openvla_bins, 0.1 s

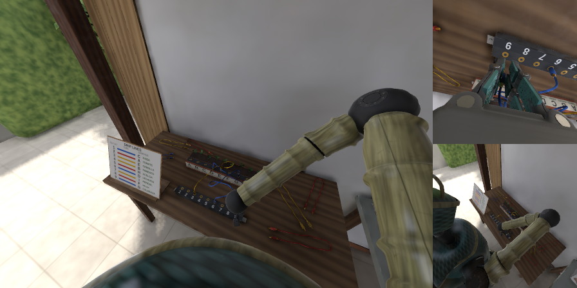R 110 331 752, 14 48 87, -92 -27 30, 12. Base. Head 23 42. Camera 862, 0 -75 -67

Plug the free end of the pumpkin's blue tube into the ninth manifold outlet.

128 128 128 128 128 128 0 128 128 128 128 128
